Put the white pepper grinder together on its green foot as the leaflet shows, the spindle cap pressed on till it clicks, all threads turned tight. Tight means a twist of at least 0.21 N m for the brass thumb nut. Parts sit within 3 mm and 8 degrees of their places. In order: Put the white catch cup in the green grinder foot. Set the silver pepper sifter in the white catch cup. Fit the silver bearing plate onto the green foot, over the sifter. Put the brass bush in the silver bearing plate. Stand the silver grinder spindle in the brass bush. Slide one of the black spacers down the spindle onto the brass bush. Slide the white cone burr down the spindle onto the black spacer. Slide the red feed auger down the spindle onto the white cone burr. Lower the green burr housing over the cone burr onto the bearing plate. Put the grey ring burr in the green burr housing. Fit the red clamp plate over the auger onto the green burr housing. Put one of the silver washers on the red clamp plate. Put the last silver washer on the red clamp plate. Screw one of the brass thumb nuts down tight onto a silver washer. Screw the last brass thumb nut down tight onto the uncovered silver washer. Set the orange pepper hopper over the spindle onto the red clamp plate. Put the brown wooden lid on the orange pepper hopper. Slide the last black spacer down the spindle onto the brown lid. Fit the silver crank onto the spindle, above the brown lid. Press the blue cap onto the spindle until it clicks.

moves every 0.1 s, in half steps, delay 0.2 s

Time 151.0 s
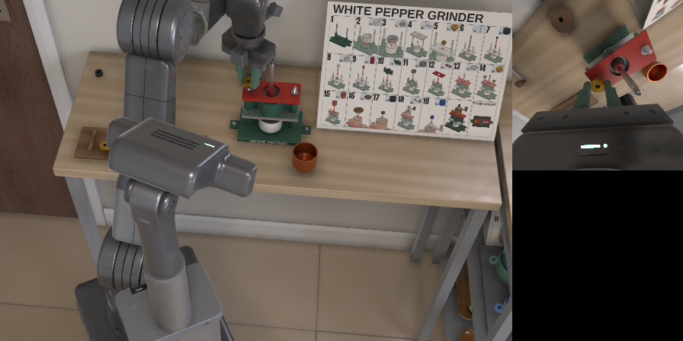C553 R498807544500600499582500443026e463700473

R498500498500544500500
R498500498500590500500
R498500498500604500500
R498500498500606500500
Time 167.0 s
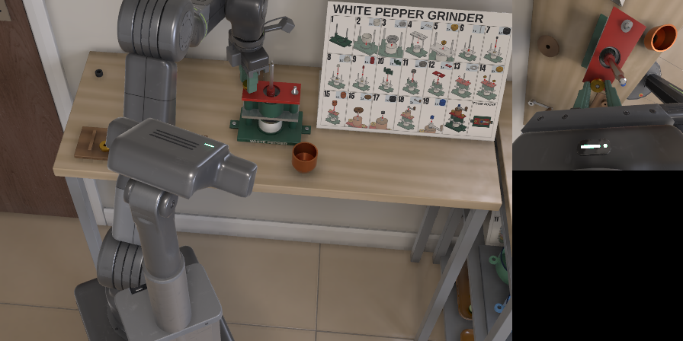C553 R498809544500600500533500406027e463700473

R500498498500608500500
R500498498500608500500
R499498496500608500500
R499498496500608500500
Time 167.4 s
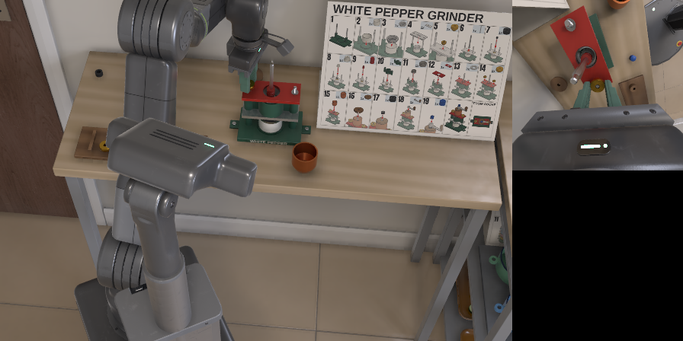C553 R498809544500600500452500412027e463701473

R499498496500608500500
R499498496500608500500
R497498496500608500500
R497498496500608500500
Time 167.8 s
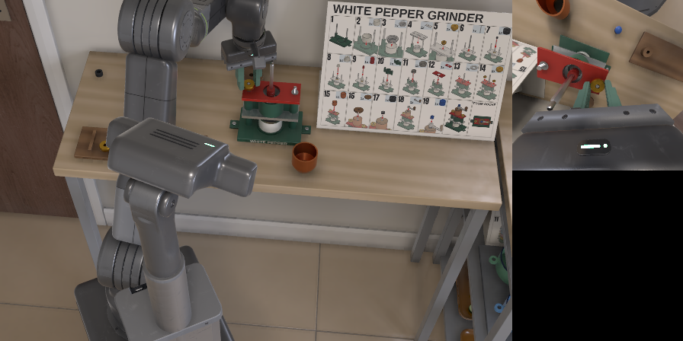C553 R498809544500600500403500476027e463700473

R497498496500608500500
R497498496500608500500
R497498496500608500500
R497498496500608500500
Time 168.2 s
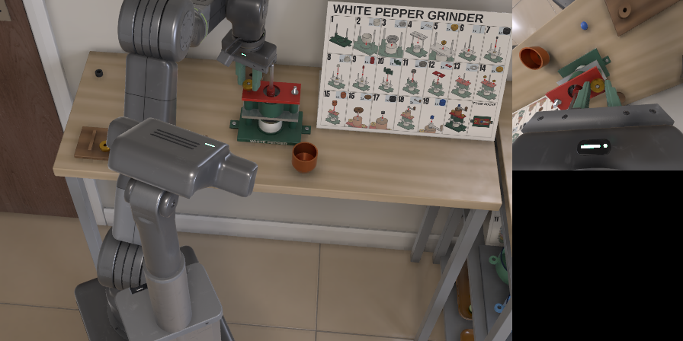C553 R498809544500600500412500547027e463700473

R497498496500608500500
R497498496500608502500
R497498496500608502500
R497498496500608500500
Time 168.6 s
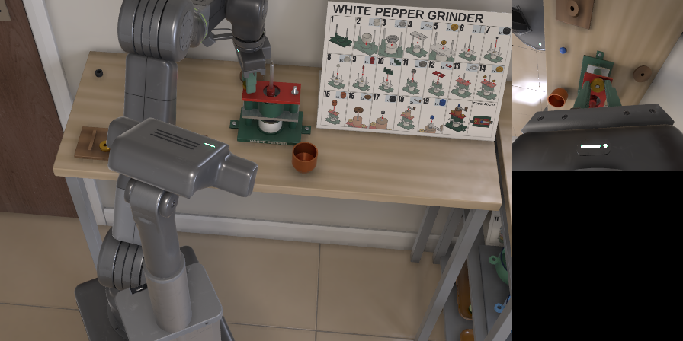C553 R498809544500600500476500597027e463700473

R498498498500608500500
R498498498500608500500
R498498498500608500500
R498498498500608500500
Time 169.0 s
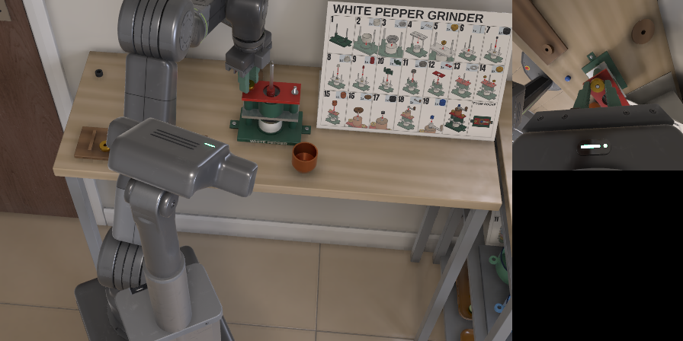C553 R498809544500600500555500583027e463700473

R498498498500602500500
R498496498502562500500
R498496498502520500500
hold
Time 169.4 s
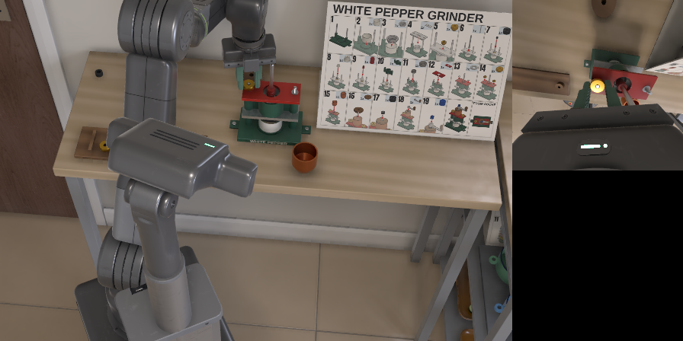C553 R498809543500600500599500515027e463701474

R498496498500500500500
hold
R498496498500500500510
hold
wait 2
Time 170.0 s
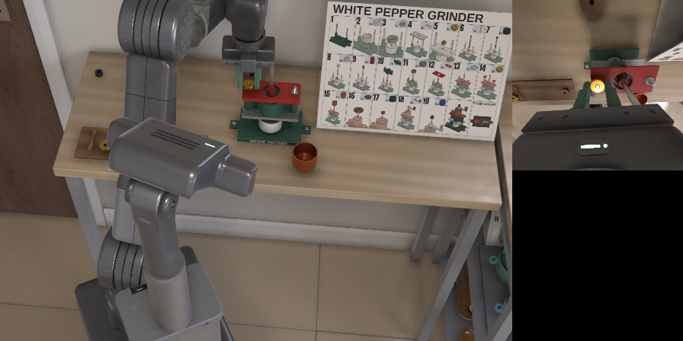C553 R498809543500600500600500497027e463700473

R500498498500492500500
R500500498500454500500
R500500498500412500500
R500500498500396500500
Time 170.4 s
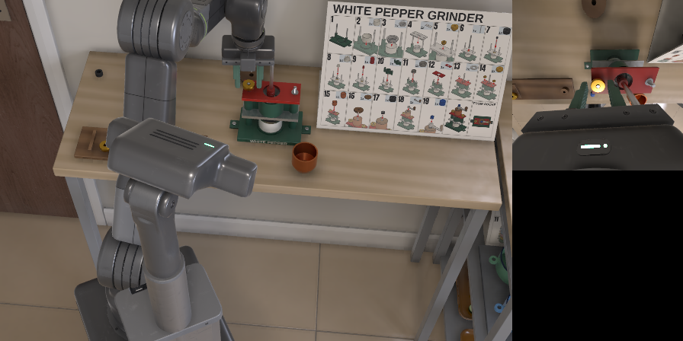C553 R498809544500600500600500505037e463700473

R500498498500392500500
R497498496500392500500
R497498496500392500500
R500498498500392500500
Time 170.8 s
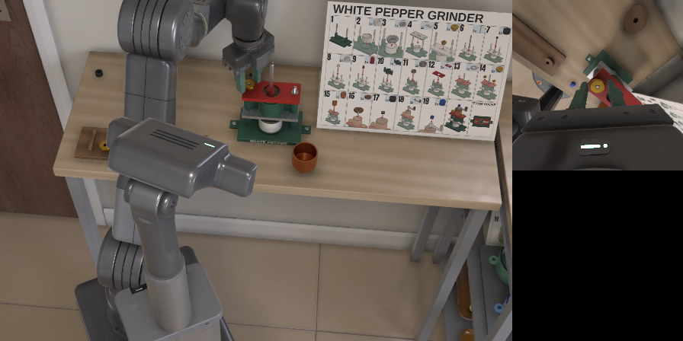C553 R498809544500600500566500575037e463701474

R500498498500392500500
R500498498500392500500
R497498496500392500500
R497498496500392500500
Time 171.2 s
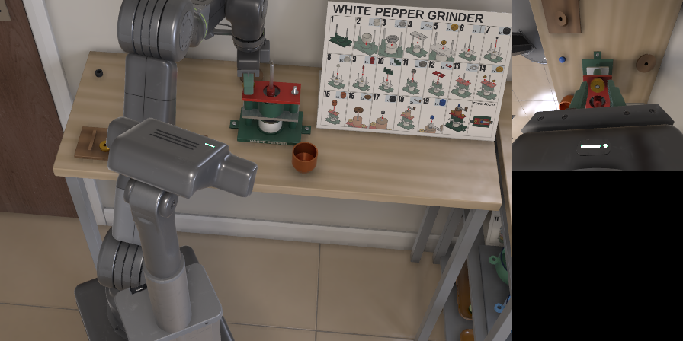C553 R498809544500600500489500599037e463700473

R500498498500392500500
R500500498500392500500
R498500498500392500500
R498498498500392500500
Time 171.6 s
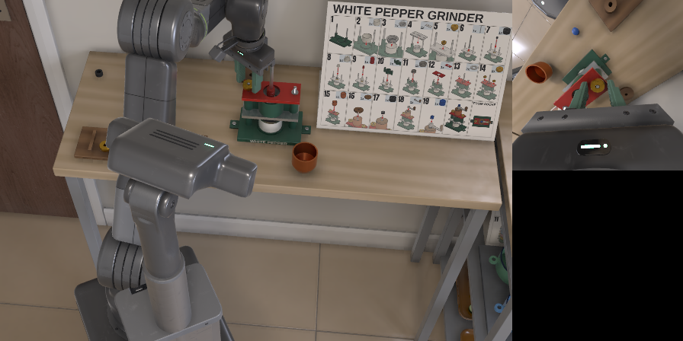C553 R498809544500600500426500567037e463700473

R499498496500392500500
R499498496500392500500
R500498498500392498500
R498498498500392498500
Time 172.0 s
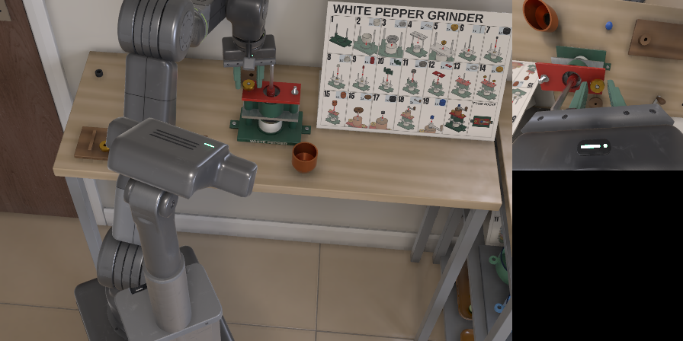C553 R498809544500600500401500490037e463700473

R498498498500392500500
R500498498500394500500
R500498498500394500500
R498498498500392500500
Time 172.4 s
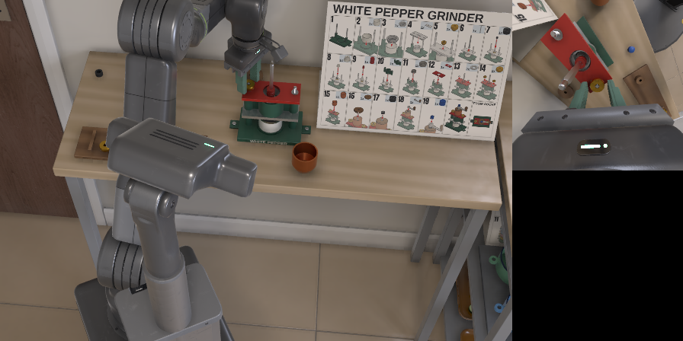C553 R498809544500600500441500419037e463700473

R498498498502392500500
R500498498502392500500
R499498496500392500500
R499498496500392500500
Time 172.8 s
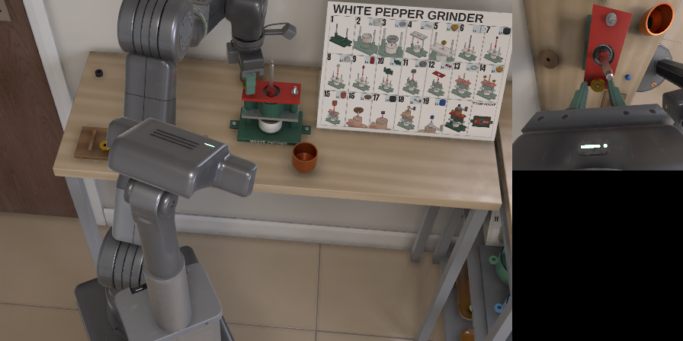C553 R498809544500600500519500402037e463700473

R500498498500400500500
R498498498500438500500
hold
hold
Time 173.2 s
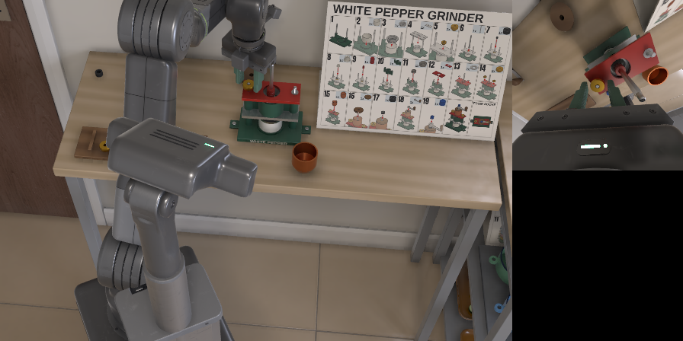C553 R498809544500600500584500446037e463700473

R500498498500500500463
hold
hold
hold
R497498496502508500500
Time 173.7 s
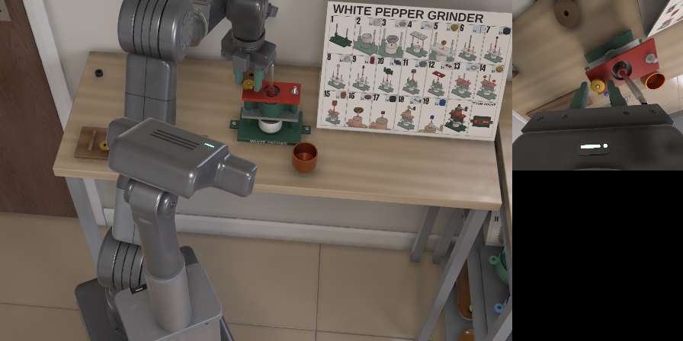C553 R498809544500600500589500455037e463701474

R497498496502546500500
R497498496500588500500
R497498496500606500500
R497498496500608500500
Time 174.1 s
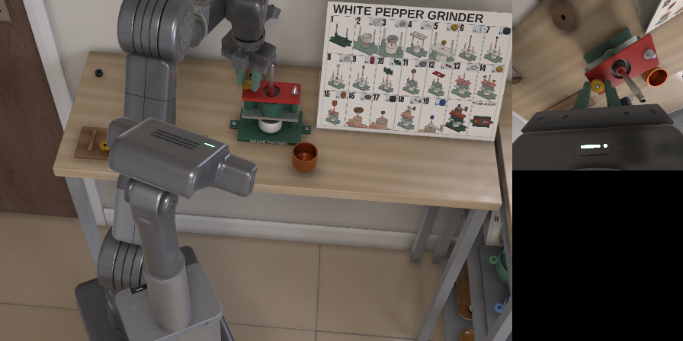C553 R498809544500600501585500448027e463700473

R497498496500608502500
R497498496500608502500
R497498496500608502500
R497498496500610500500
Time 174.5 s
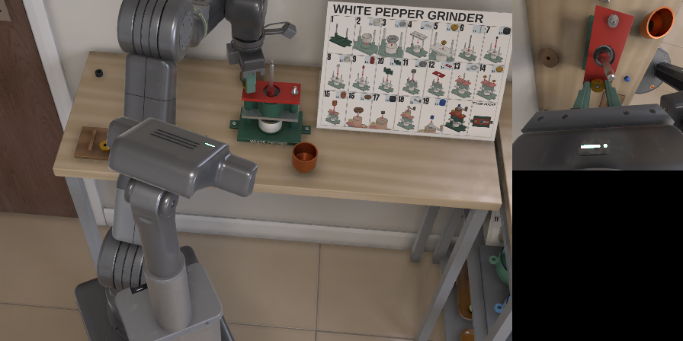C553 R498809544501600500523500403027e463700473

R498498498500610500500
R498498498500608500500
R498498498500608502500
R498498498502608502500
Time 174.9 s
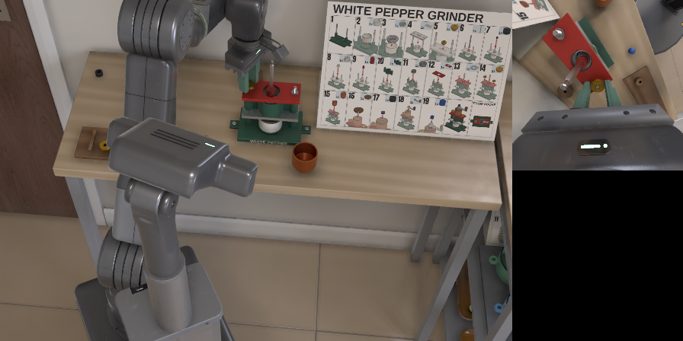C553 R498809544500600500435500424027e463700473

R498498498500608500500
R498498498500608500500
R498498498500608500500
R498498498500608500500
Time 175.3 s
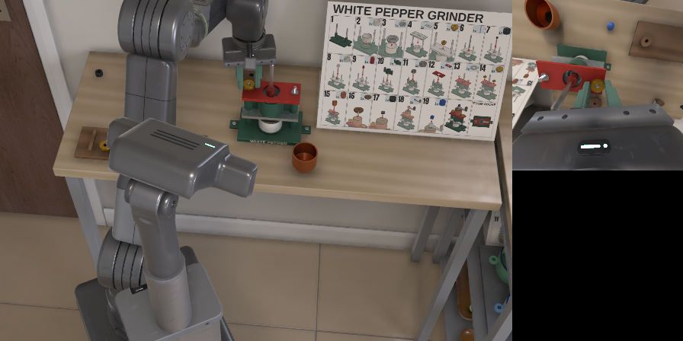C553 R498809544500600500401500487027e463701473

R498498498500608500500
R498498498500608500500
R498498498500608500500
R498498498500610500500
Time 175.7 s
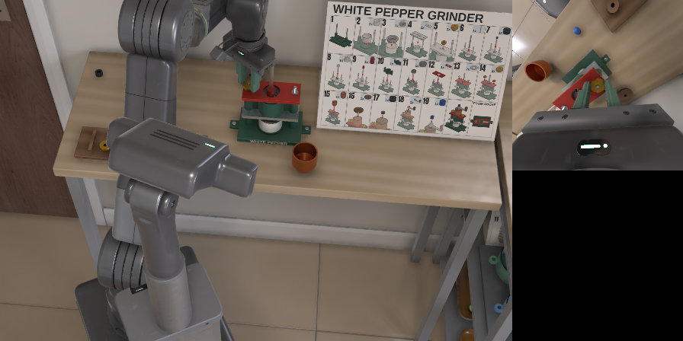C553 R498809544500600500431500572027e463701474

R498498498500610500500
R498498498500608500500
R498498498500608500500
R498498498500608500500
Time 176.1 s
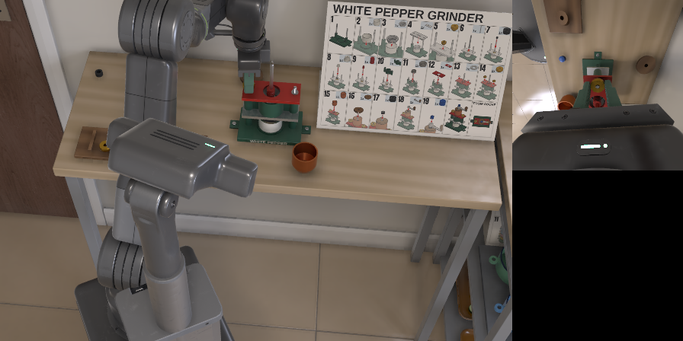C553 R498809544500600500508500600027e463701474

R498498498500608500500
R498496498500608500500
R498496498500608500500
R497496496500600500500
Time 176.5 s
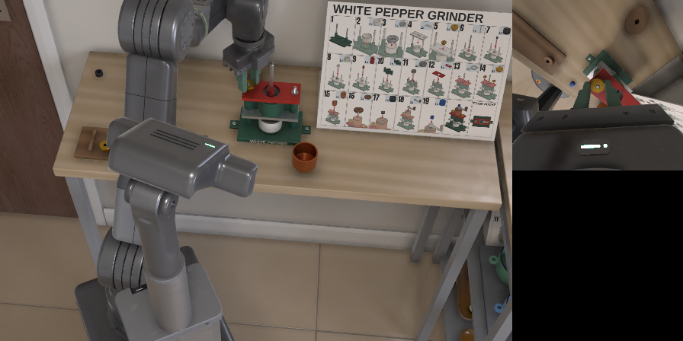C553 R498809544500600500579500562027e463701474

R497496496500562500500
hold
hold
R497496496500500500500
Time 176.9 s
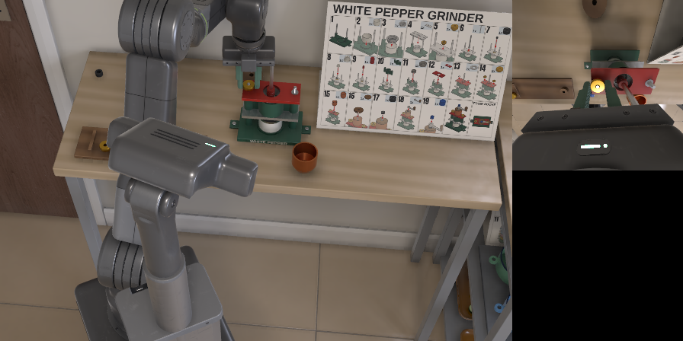C553 R498809544500600500600500498027e463700473

hold
R497496496500500500510
R497496496500498500509
hold
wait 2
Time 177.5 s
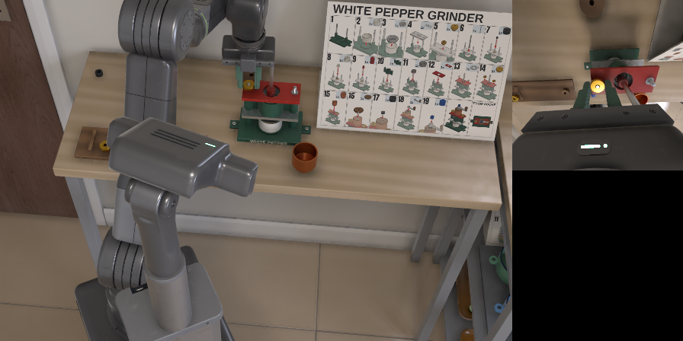C553 R498809544500600500600500497027e463700473

hold
R500500498500494500500
R500500498500456500500
R500498498500418500500
R500498498500402500500
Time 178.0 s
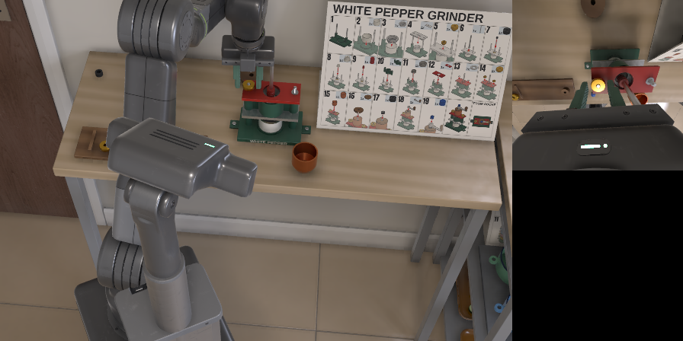C553 R498809544500600500600500499036e463700473

R500498498502398500500
R500498498502398500500
R499498496500398500500
R498498498500398500500
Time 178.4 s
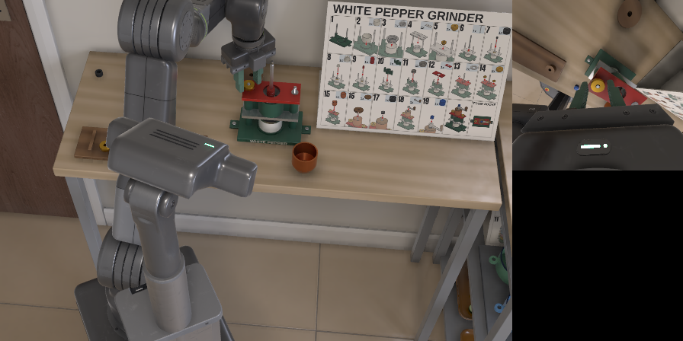C553 R498809544500600500577500564036e463700473

R498498498500400500500
R498498498500400500500
R500498498500398500500
R500500498500398500500
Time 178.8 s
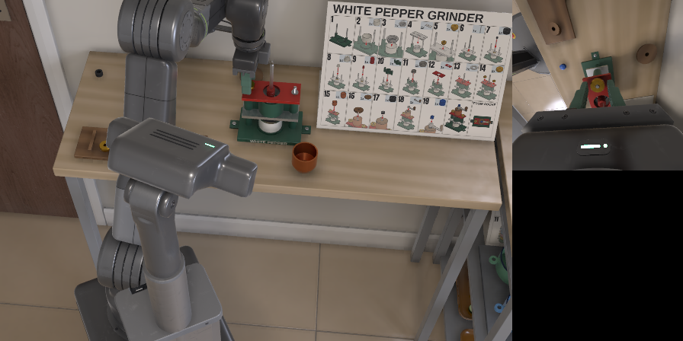C553 R498809544500600500510500600036e463700473

R499500496500398500500
R497498496500398500500
R498496498500398498500
R500498498500398498500
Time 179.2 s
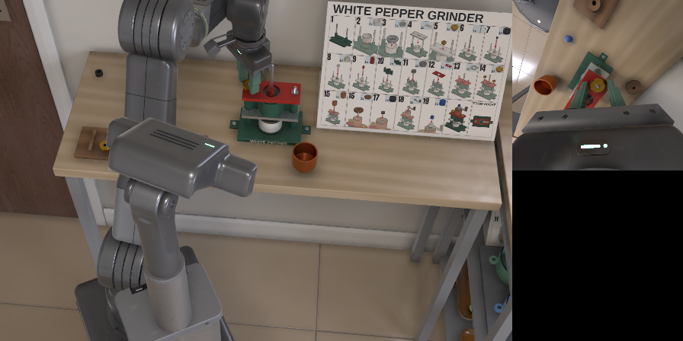C553 R498809544500600500444500583036e463701473

R500498498500400500500
R500498498500400500500
R498498498500398500500
R497498496500398500500
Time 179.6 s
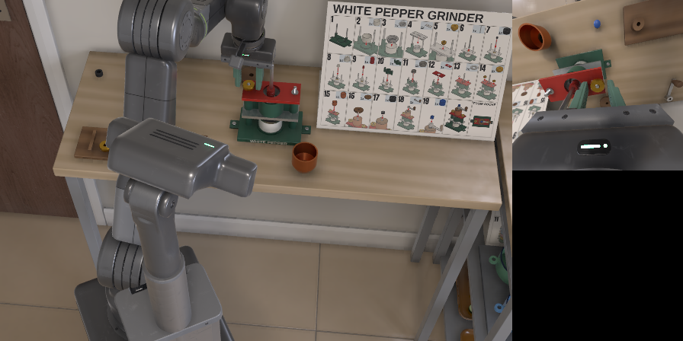C553 R498809544500600500400500510036e463701473

R499498496500398500500
R500498498500398500500
R500500498500398500500
R498500498500400500500
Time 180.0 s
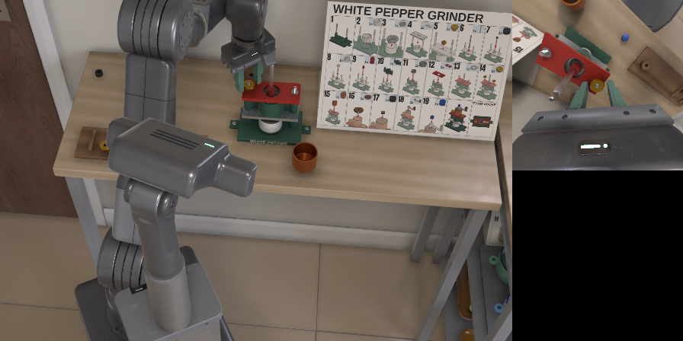C553 R498809543500600500423500436036e463700473

R498498498502400500500
R498498498502398500500
R499498496500398500500
R499498496500398500500
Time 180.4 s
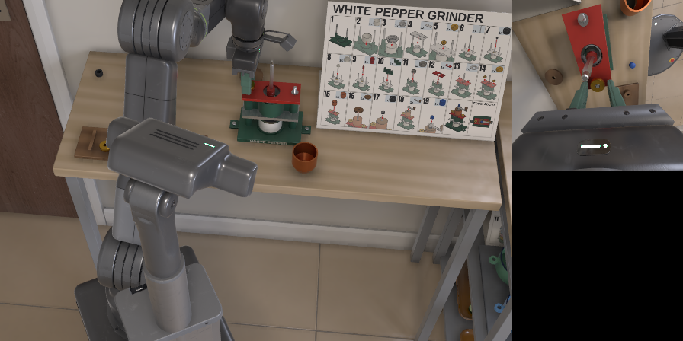C553 R498809544500600500490500400036e463700473

R500498498500406500500
R500498498500442500500
hold
hold
